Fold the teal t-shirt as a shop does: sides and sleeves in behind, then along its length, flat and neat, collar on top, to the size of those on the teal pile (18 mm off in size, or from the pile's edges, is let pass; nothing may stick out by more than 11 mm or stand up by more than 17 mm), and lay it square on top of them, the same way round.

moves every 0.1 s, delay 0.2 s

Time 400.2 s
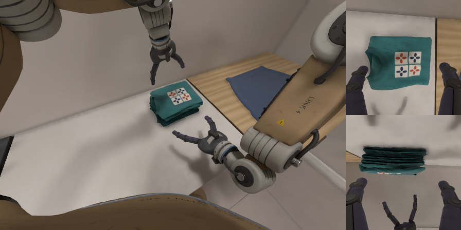C552 R518594308457542580412500453126t500425646i500574647e566513291 L494569358510594534585475546126t500575646i500426647e448501297 E506552

done
